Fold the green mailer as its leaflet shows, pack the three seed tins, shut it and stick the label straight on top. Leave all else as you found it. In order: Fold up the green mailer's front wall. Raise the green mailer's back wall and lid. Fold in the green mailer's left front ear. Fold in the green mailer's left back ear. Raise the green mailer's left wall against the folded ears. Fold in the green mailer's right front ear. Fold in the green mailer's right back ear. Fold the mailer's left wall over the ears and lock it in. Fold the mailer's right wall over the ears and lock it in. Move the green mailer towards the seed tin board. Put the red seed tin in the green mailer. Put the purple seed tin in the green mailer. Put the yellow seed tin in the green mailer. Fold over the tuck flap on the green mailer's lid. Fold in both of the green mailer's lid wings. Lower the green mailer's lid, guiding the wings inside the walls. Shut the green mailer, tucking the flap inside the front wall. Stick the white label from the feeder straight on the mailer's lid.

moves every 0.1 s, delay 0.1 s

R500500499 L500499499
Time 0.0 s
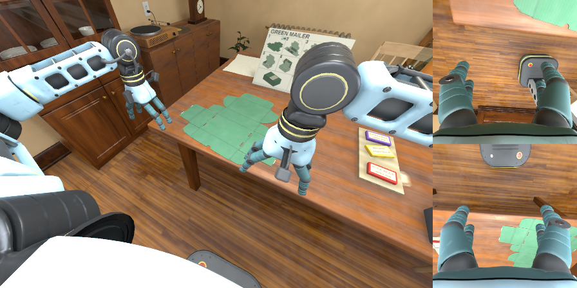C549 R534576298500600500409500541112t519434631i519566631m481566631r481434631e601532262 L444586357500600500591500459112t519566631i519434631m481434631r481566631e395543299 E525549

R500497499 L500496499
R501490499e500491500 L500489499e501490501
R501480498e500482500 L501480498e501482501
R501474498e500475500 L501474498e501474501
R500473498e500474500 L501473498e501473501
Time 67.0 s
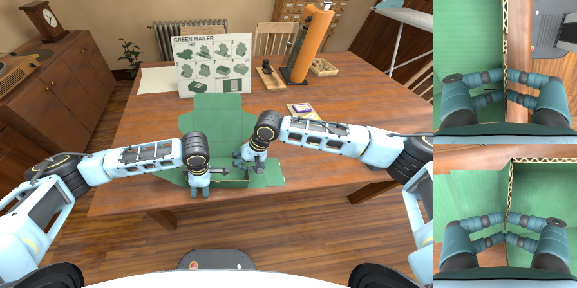C552 R529629327486599500401486500000t519493608i519507608m481507608r481492608e602561291 L489630309500600500499500400000t519505606i519493606m481494606r481506606e415579290 E500552

R499513489i500496497
R500516489t500502500
R500517491
R500514494
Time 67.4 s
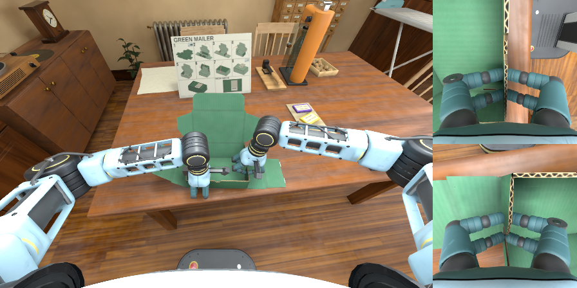C552 R529632325486599500401486500000t519493607i519508608m481507608r481492608e602562290 L489630309500600500499500400000t519506606i519493606m481494606r481506606e415579290 E500552

hold
R500505498
hold
hold
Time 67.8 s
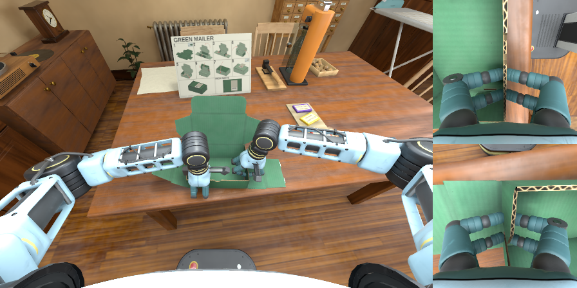C552 R529634324486599500401486500000t519493607i519508607m481507608r481493608e603563290 L489630309500600500499500400000t519505606i519493607m481494606r481506606e415579290 E500552

Lt500495497i500510493m500510493r500491495
Lt500499500i500499500m500499500r500500501
Lt500502500i500498500m500498500r500502500
Lt500504500i500496500m500496500r500504500
Lt500511501i500490501m500490501r500511501
Lt500513502i500489502m500488502r500513502
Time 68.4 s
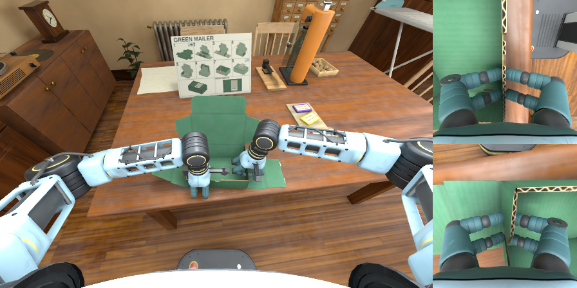C552 R529634324486599500401486500000t519493608i519508607m481507608r481493608e603563289 L489631309500600500499500400001t519508606i519490607m481491606r481508606e415579290 E500552

Lt500509502m500491502r500509502
Li500497501m500497501
Rm500495496r500503499 Lt500500501m500500501r500501501
hold
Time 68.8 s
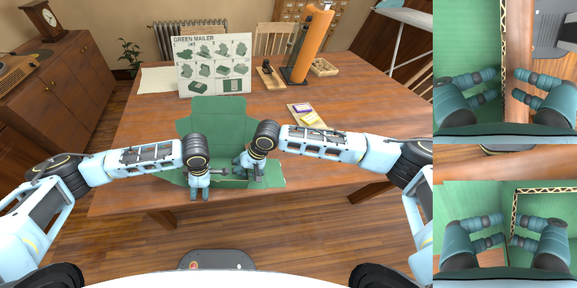C552 R529634324486599500401486500000t519493608i519508607m481507608r481493608e603563289 L489631308500600500499500400022t519519609i519481609m481481609r481519608e415580290 E500552

L500497500
L500490500
L500482500501502499500
L500475501502505498500
L499470501504510496500
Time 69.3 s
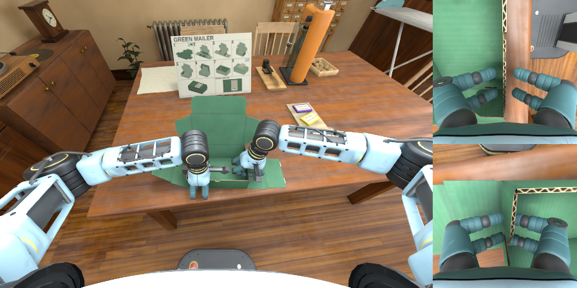C552 R529634323486599500401486500000t519493608i519508607m481507608r481493608e603563289 L489628309501600501498501400022t519519609i519481609m481481609r481519609e415579290 E500552

L499465502507514493500
L496463503508517491500
L490462506509519490500
L482466508509519490500t500495500i500505500m500505500r500495500
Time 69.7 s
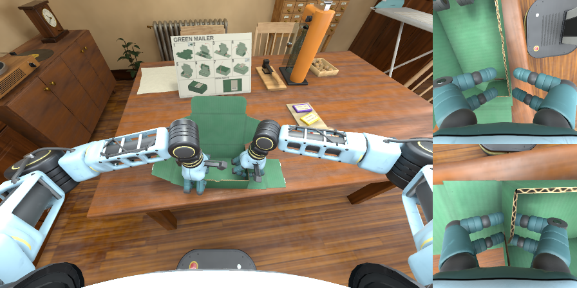C552 R529634324486599500401486500000t519493608i519508607m481507608r481493608e603563289 L488616310509599508482509402022t519519609i519481609m481481609r481519609e410575290 E500552

L475471510510520490500
L470477510509519491500t500495500m500505500
L466482512509520491500t500495500i500505500m500505500r500495500
L464486512509519491500t500495500i500505500m500505500r500495500
